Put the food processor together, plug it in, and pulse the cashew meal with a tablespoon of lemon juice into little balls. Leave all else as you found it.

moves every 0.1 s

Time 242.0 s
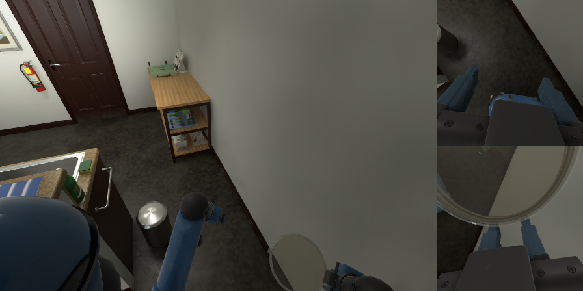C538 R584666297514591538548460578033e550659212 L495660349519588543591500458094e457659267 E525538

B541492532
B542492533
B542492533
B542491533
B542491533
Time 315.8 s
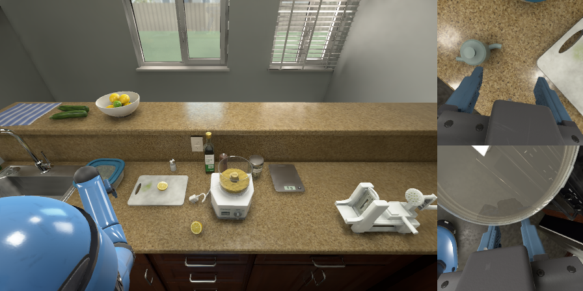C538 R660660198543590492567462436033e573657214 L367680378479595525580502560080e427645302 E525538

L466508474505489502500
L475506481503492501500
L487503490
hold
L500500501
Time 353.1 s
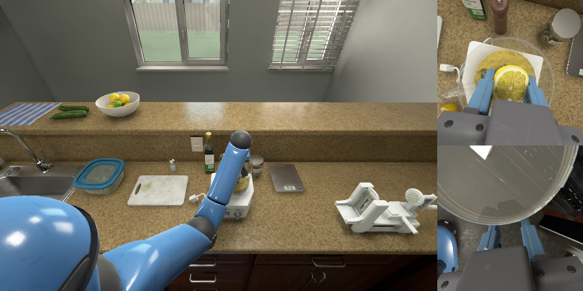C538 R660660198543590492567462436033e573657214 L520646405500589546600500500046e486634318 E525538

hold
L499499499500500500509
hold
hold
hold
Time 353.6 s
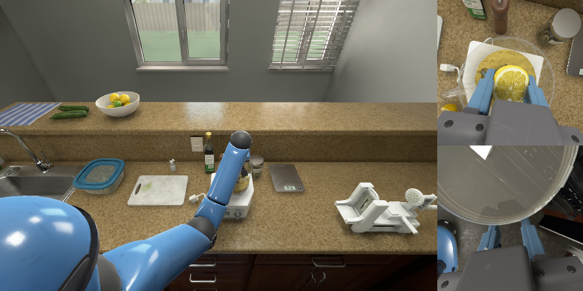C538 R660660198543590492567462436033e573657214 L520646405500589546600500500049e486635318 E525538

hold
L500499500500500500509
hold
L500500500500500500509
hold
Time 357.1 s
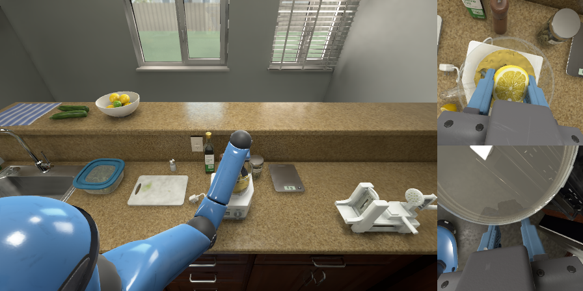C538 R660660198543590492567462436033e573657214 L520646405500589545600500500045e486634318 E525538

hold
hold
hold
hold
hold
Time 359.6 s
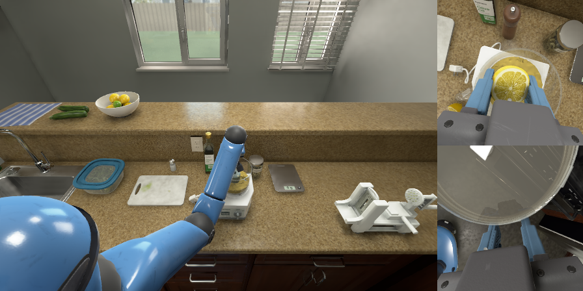C538 R660660198543590492567462436033e573657214 L511643409496589545600501508050e484633321 E525538

L450500520500488501500
L448501519500487502508
L448501518500487502500
L449502518499487503508
L455508519495486504500
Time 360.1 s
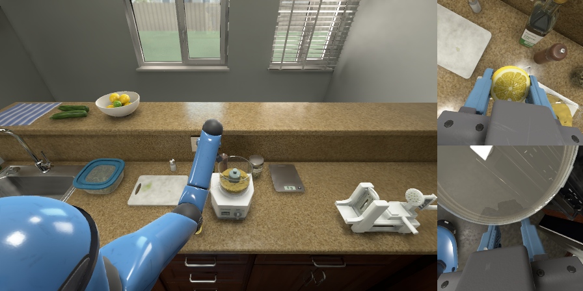C538 R660660198543590492567462436033e573657214 L483644420481590540594505532051e475630327 E525538

L461516521493487505508
L470529519494491504500
L476540515496494502500
L473542509499495501500
L468539504501495499500
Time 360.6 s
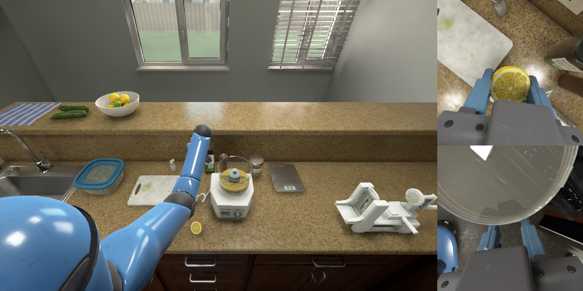C538 R660660198543590492567462436033e573657213 L465663428471591529588513546051e469624334 E525538

L463536500502495498500
L460534498503495498508
L459532497504495499500
L458532494504494499500
L458531492504494498500
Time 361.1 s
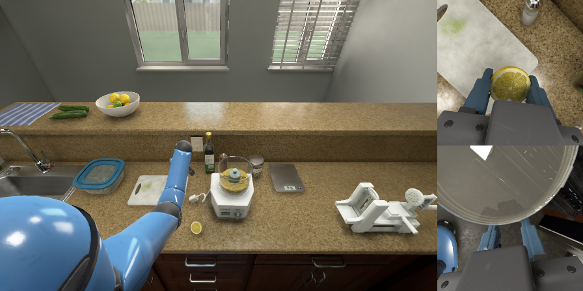C538 R660660198543590492567462436033e573657214 L443682427471590531583507556052e459631329 E525538

L458529490504494498500
L458528489504494498500
L460527489504494499500
L469524491503495499500
L480521494502497499500
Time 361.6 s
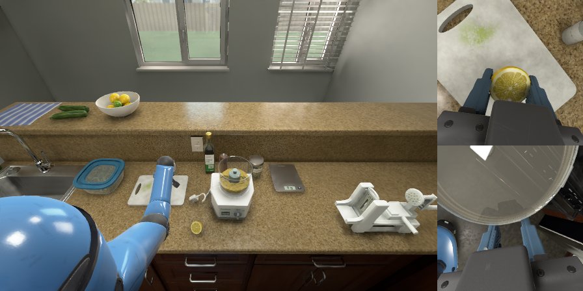C538 R660659198543590492567462436033e573657214 L423697422471589534576500565052e450637323 E525538

L490518497
L496518499501499500500
L499518500
L500517499
L500510499
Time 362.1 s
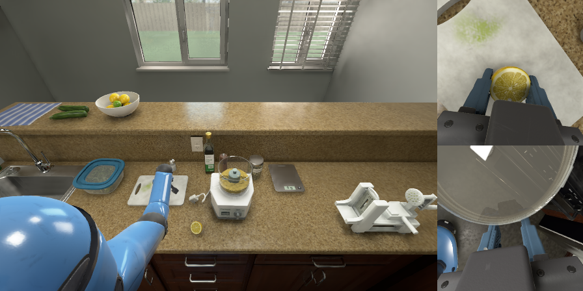C538 R660660198543590492567462436033e573657214 L421707421470589535576500565052e448636323 E525538

hold
hold
R499501512501497500500 L499499500
R498502527502494501500 L499501500500500500514
R497503540502491501500
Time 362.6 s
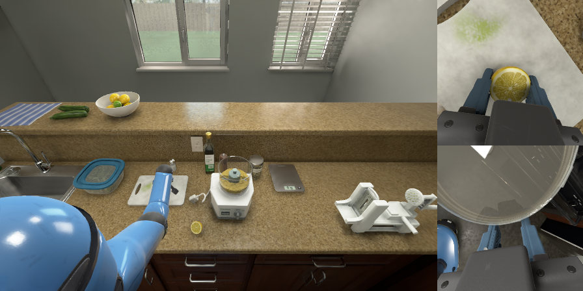C538 R659660206542590496572464440033e572657215 L420707421471589535576500565052e448636324 E525538

R496504549503489501500
R496504553503489501500
R495504553503488502500 L500498500
R494504552503488502500 L503490496
R493504552504488502500 L506481492
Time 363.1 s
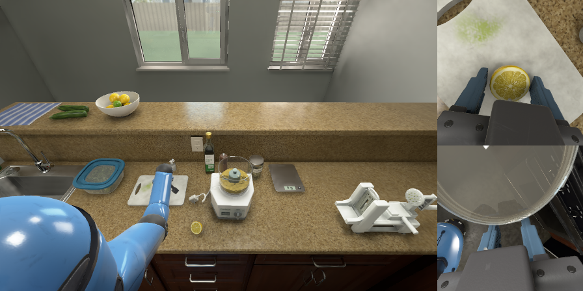C538 R657663235539592508584469456033e571657219 L421704420470589535576500565066e448637322 E525538

R491504552504488502500 L509475489
R488502552503488502500 L512473488500501500500
R486501552502489502500 L518476484499505500500
R485501552502489502500 L526481479497510500500
R484500552502489502500 L533482474496514499500
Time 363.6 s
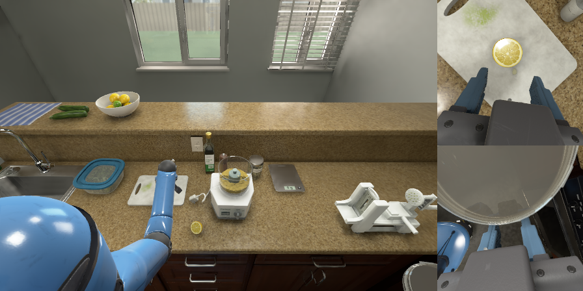C538 R650665264532593519593473475033e572657225 L432691411475590536582501557066e452645311 E525538

R483499551502489502500 L537481470495517498500
R482498549502489502500 L537479467495520498500
R482497549501490502500 L536476466496521498500
R481496549501490502500 L535475467496521498500
R480494549501490502500 L535476467497521498500
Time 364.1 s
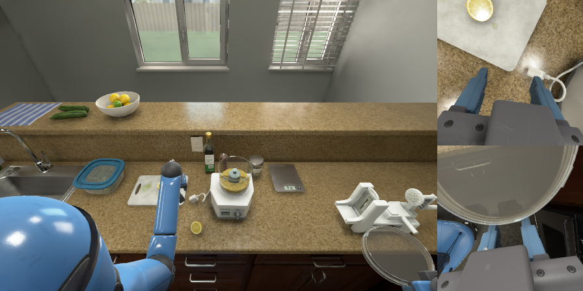C538 R639664292524594525597477494033e575655235 L452678393491593536598501522066e456652298 E525538

R479492549501491502500 L534479467499521498500
R479491548500492502500 L531481469500520499500
R478490547500492501500 L526484474500517500500
R477489546501492501500 L519489481501512500500
R476487545501493501500 L509495490500506500500
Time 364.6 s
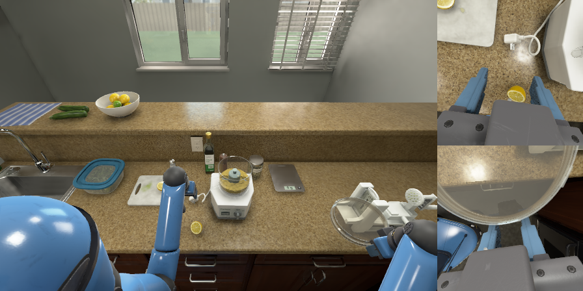C538 R627659319517595527597480509033e578650249 L466670379503593538600500492066e458656288 E525538

R475486544501494501500 L502499497
R475485544500494500500
R474484544500494500500
R472484542501494501500
R470484539501494501500
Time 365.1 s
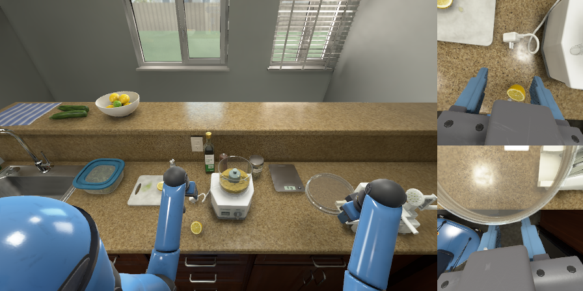C538 R613651343513595528596481521033e577642265 L466670378503593537600500491066e458656287 E525538

R468483537500495501500 L500499499
R466483536500495501500
R464484534500495501500
R462485532500495501500
R459486531500495502500
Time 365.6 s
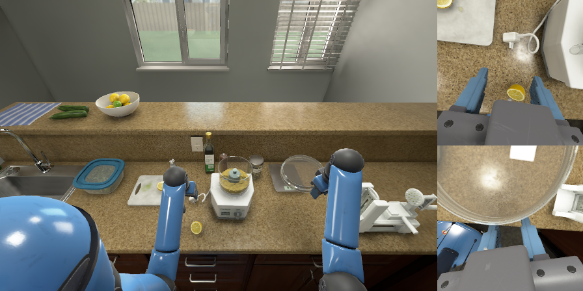C538 R593643362509596527594483530033e571631280 L466670378503593537600500491066e458656288 E525538

R457488528499495503500
R455491524499495503500
R453494521499495503500
R451497518499494503500
R450498516499494503500
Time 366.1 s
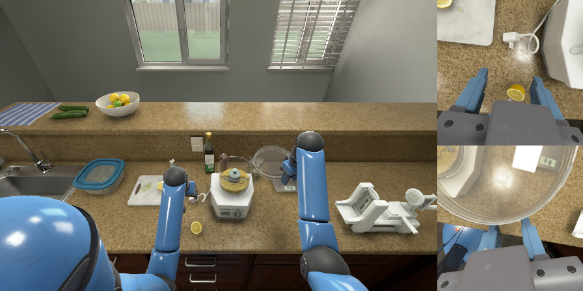C538 R567640375502597523591489540033e561622291 L466670378503593537600500491066e458656288 E525538

R449501513499495504500
R448505509499495505500
R449507507499495505500
R451508505498495504500
R459506503499496504500
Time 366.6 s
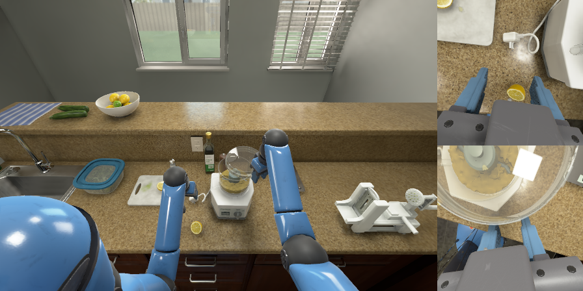C538 R539644380493598519587497549033e549616294 L466670378503593537600500491066e458656288 E525538

R470505502500497503500
R485502501500499502500
R496499500
hold
hold
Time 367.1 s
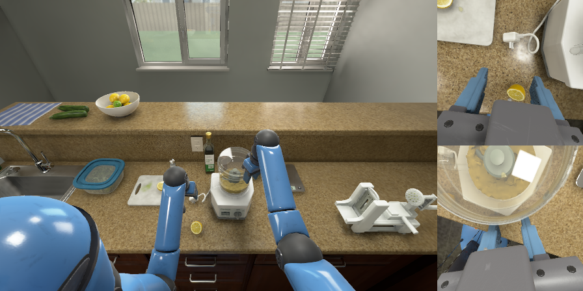C538 R533645380490598518586499550033e546615295 L466670378503593537600500491066e458656288 E525538

hold
hold
hold
R499499499
hold
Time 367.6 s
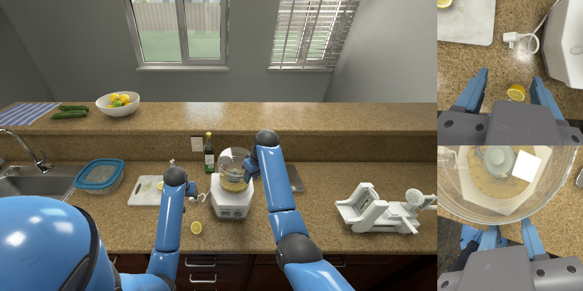C538 R533645380490598518586499550033e546615295 L466670378503593537600500491066e458656288 E525538

hold
hold
hold
hold
hold
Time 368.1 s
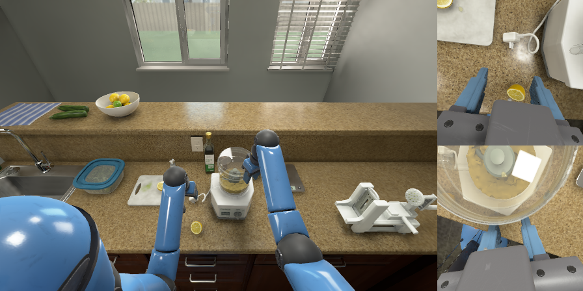C538 R533645380490598518586499550033e546615295 L466670378503593537600500491066e458656288 E525538

hold
hold
hold
R500507500503500502500
R500514500506500504500
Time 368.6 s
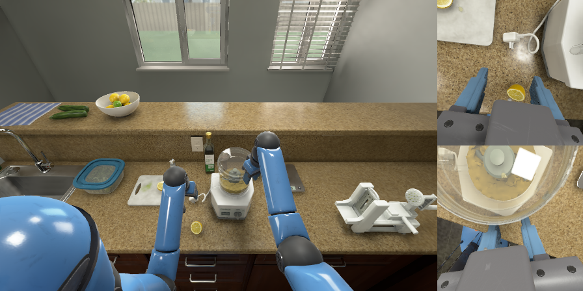C538 R533647380488597521586500550033e546616294 L466670378503593537600500491066e458656288 E525538

R500514500
R499509501
R497505504500500500500
R496502505499500499500
R498500504497500498500
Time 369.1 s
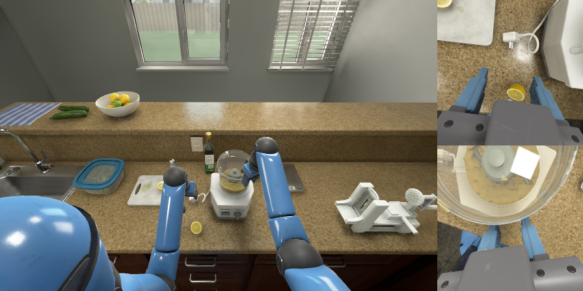C538 R532651382488597520586500551033e546618293 L466670378503593537600500491066e458656288 E525538

R500500501496500497500
R500502501496500497500
R501505500497500498500
R501503500498500499500
R500501500498501499500
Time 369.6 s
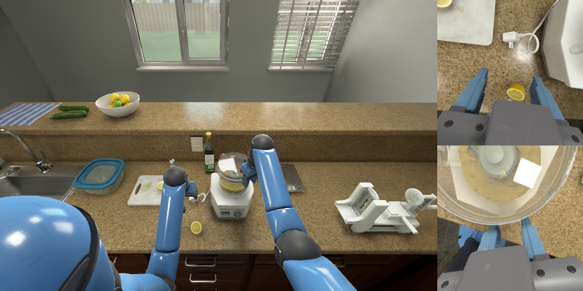C538 R532653382492599514586500551033e545613296 L466670378503593537600500491066e458656288 E525538

hold
R499501501
R500501501498500499500
hold
R500501501498500499500
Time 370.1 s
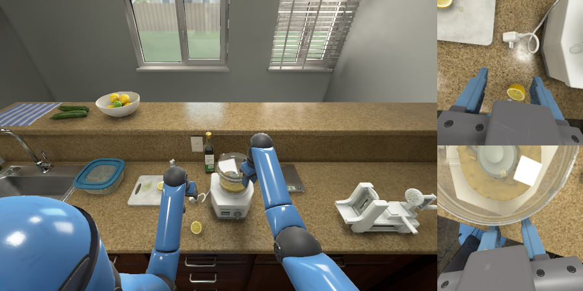C538 R532653382493599511586500551033e545611298 L466670378503593537600500491066e458656288 E525538

hold
R500501501499501499500
R500500501498501499500
hold
hold
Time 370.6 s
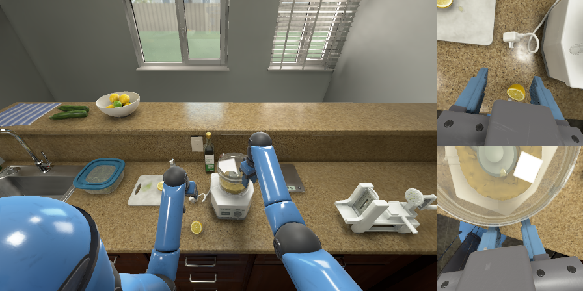C538 R532652382494599509586500551033e544609299 L466670378503593537600500491066e458656288 E525538

R500501501501500500500
R500501501502500500500
R500501501503500501500
hold
R500501501502501501500
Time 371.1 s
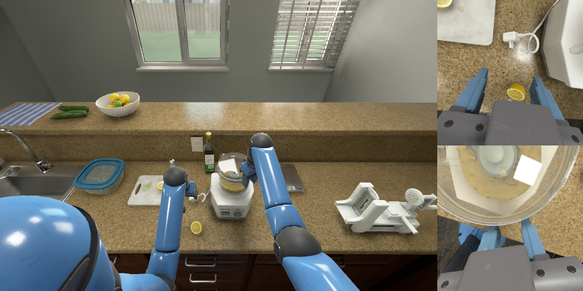C538 R532653382493599511586500551033e545611298 L466670378503593537600500491066e458656288 E525538

hold
hold
hold
hold
hold
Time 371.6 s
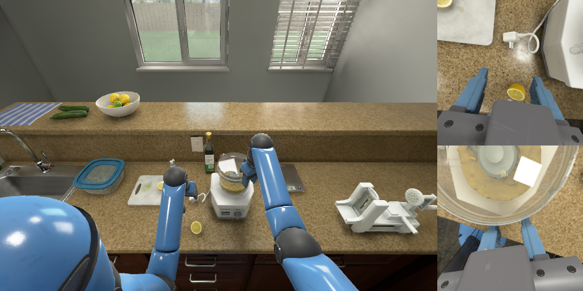C538 R532653382493599512586500551033e545612297 L466670378503593537600500491066e458656288 E525538

hold
hold
hold
R496501500501506501500
R491501498502511501500
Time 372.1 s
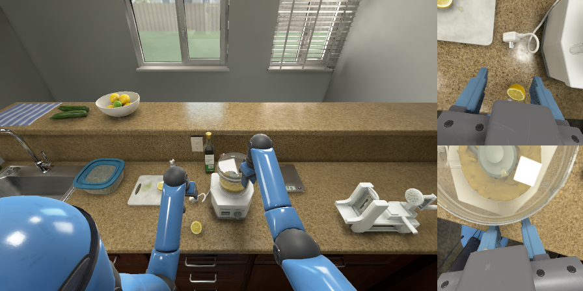C538 R531653381494599513589500546033e544612297 L466669378503593537600500491066e458656288 E525538

R488501497503515501500
R486501497503517501500
R486501498502518501500
R485501499501519501500
R485500500501519501500
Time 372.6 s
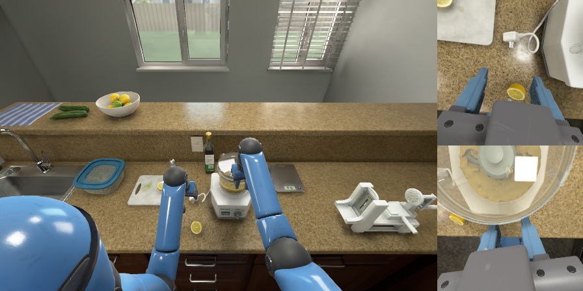C538 R524653379498599517599500515033e540617294 L466669379503593537600500491066e458656288 E525538

R485500501501519501500
R484500503501519501500
R485500504501518501500
R486500504501516500500
R489500505501514500500
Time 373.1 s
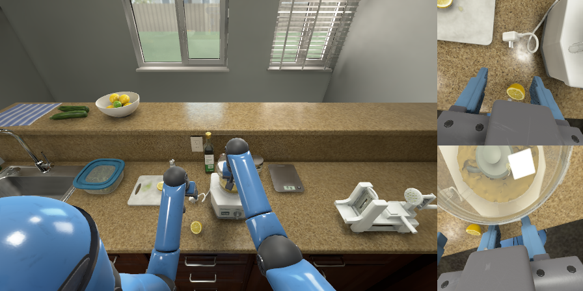C538 R517653379504599517599499485034e534614294 L466669379503593537600500491066e458656289 E525538

R490496505
R493493506
R494492506
hold
R495494505503502501500
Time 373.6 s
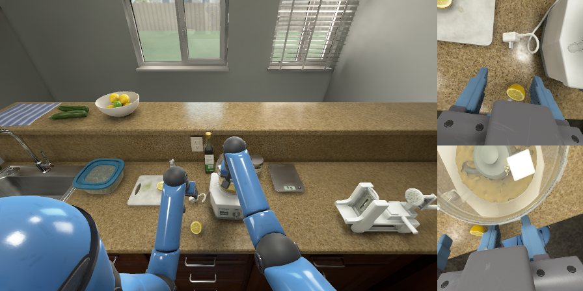C538 R516652378505599515598499480034e533613294 L466669378503593537600500491066e458656288 E525538

hold
hold
R496494505
hold
hold
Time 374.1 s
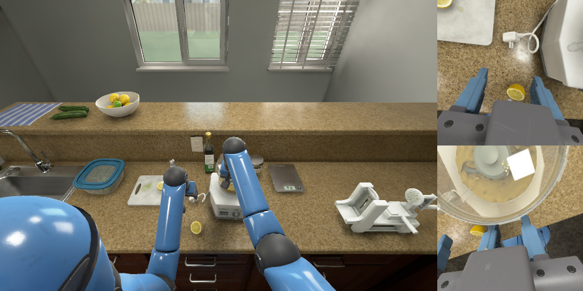C538 R515652378505599515598499480034e533613294 L466669378503593537600500491066e458656288 E525538

hold
hold
hold
hold
hold
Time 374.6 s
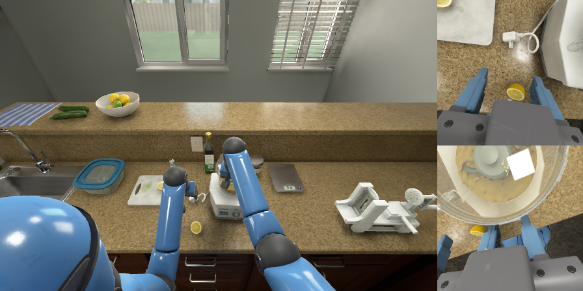C538 R515652378505599515598499480034e533613294 L466669378503593537600500491066e458656288 E525538

hold
hold
hold
hold
hold
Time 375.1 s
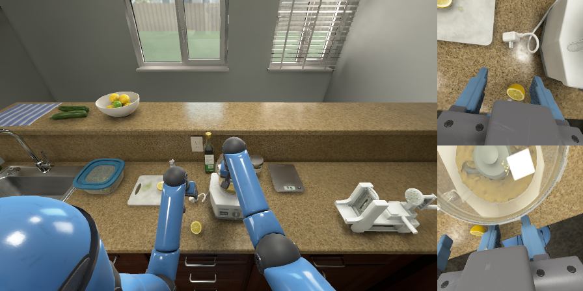C538 R515652378505599515598499480034e533613294 L466669378503593537600500491066e458656288 E525538

hold
hold
hold
hold
hold
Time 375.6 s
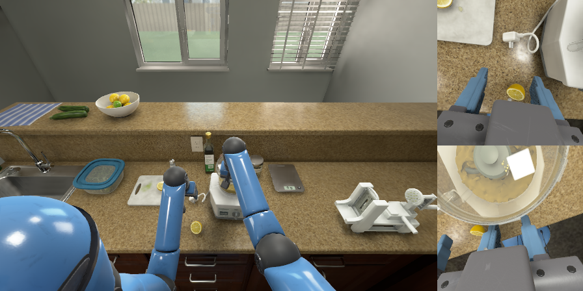C538 R515652378504599515598499480034e533613294 L466669378503593537600500491066e458656288 E525538

hold
hold
hold
hold
hold
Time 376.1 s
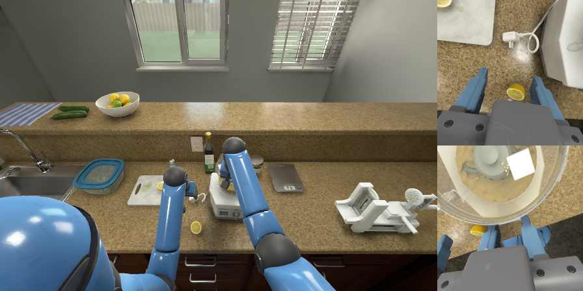C538 R515652378504599515598499480034e533613294 L466669378503593537600500491066e458656288 E525538

hold
hold
hold
hold
hold
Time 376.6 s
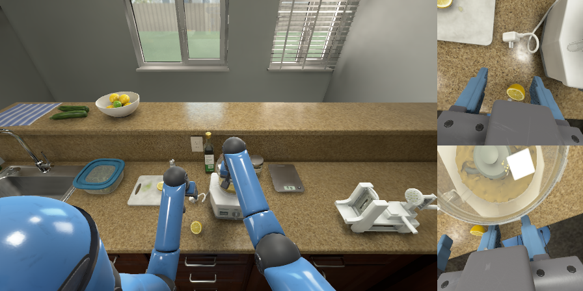C538 R515652378504599515598499480034e533613294 L466669378503593537600500491066e458656288 E525538

hold
hold
hold
hold
hold
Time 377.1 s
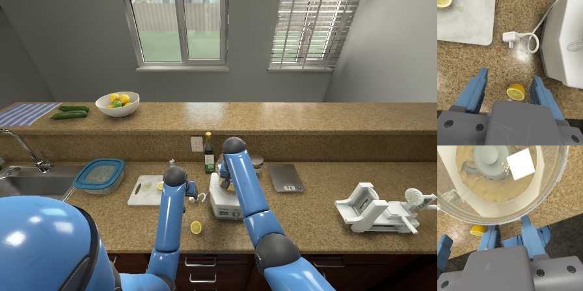C538 R515652378504599515598499480034e533613294 L466669378503593537600500491066e458656288 E525538

hold
hold
hold
hold
hold
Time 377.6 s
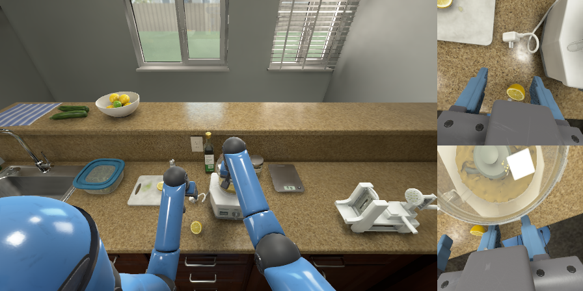C538 R515652378504599515598499480034e533613294 L466669378503593537600500491066e458656288 E525538

hold
hold
hold
hold
hold
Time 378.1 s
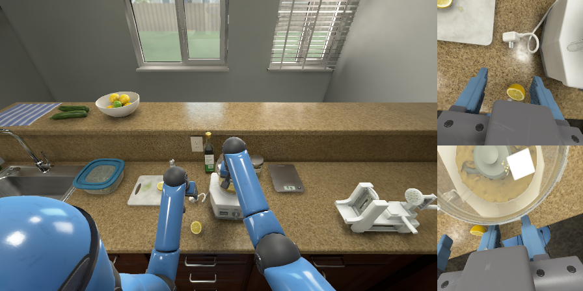C538 R515652378504599515598499480034e533613294 L466669378503593537600500491066e458656288 E525538

hold
hold
hold
hold
hold
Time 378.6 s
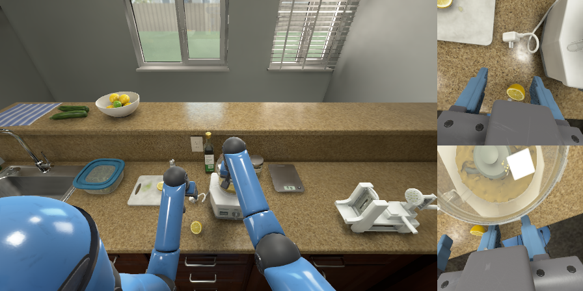C538 R515652378504599515598499479034e533613294 L466669378503593537600500491066e458656288 E525538

hold
hold
hold
hold
hold
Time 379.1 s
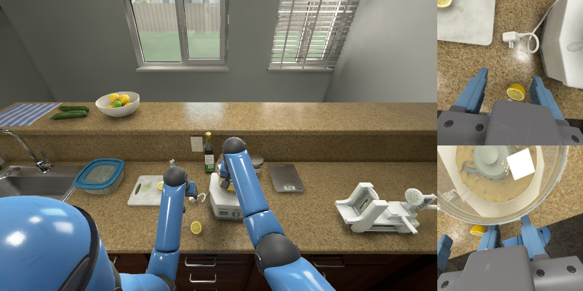C538 R515652378504599515598499479034e533613294 L466669378503593537600500491066e458656288 E525538

hold
hold
hold
hold
hold
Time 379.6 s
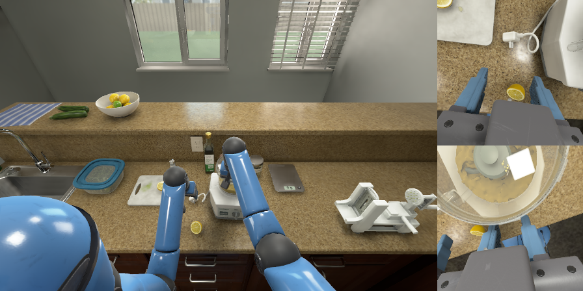C538 R515652378504599515598499479034e533613294 L466669378503593537600500491066e458656288 E525538

hold
hold
hold
hold
hold
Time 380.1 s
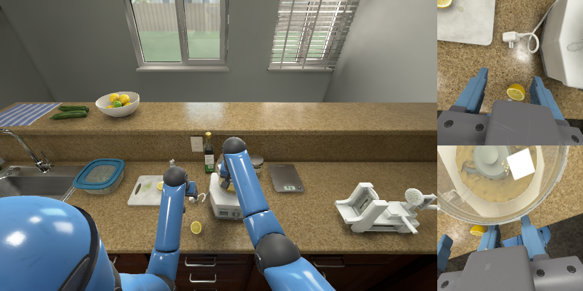C538 R515652378504599515598499479034e533613294 L466669378503593537600500491066e458656288 E525538

hold
hold
hold
hold
hold
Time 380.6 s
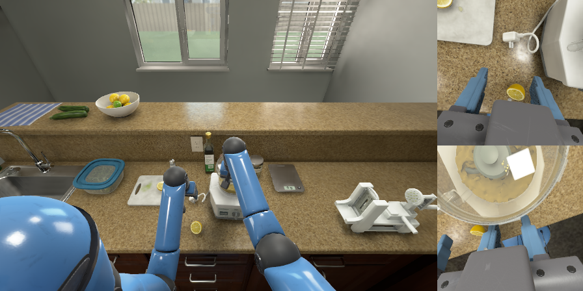C538 R515652378504599515598499479034e533613294 L466669378503593537600500491066e458656288 E525538

hold
hold
hold
hold
hold
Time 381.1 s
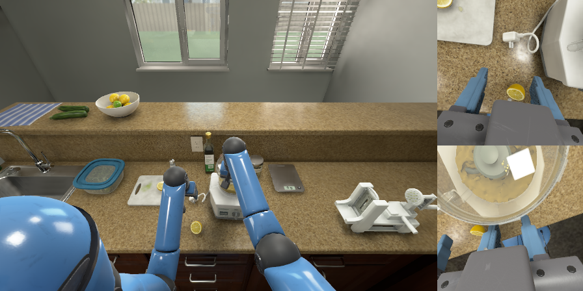C538 R515652378504599515598499479034e533613294 L466669378503593537600500491066e458656288 E525538

hold
hold
hold
hold
hold
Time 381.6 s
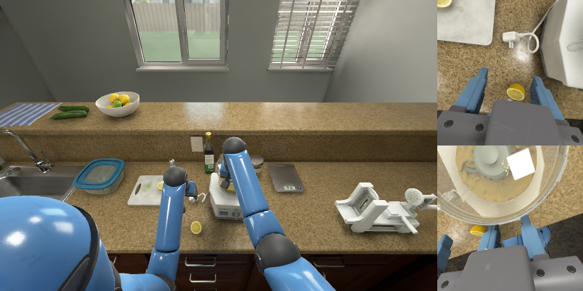C538 R515652378504599515598499479034e533613294 L466669378503593537600500491066e458656288 E525538

hold
hold
hold
hold
hold
